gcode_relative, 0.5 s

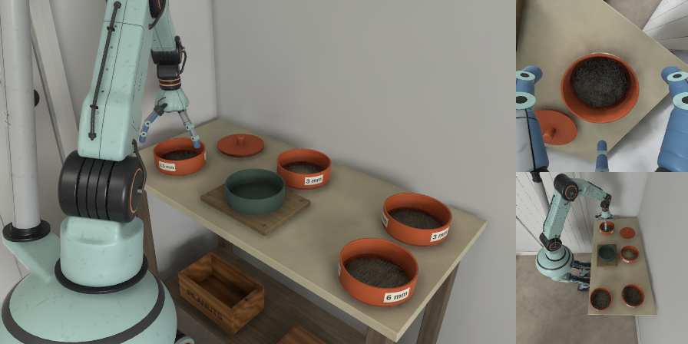R 362 322 96, -1 -1 -100, 0 100 -1, 142, tips 0 -94 139, 81 47 139, -81 47 139. Base. Camera -350 -652 655, 64 58 -50, 67 -74 0

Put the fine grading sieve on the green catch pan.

G91 G1 X10.1 Y1.4 Z-19.9
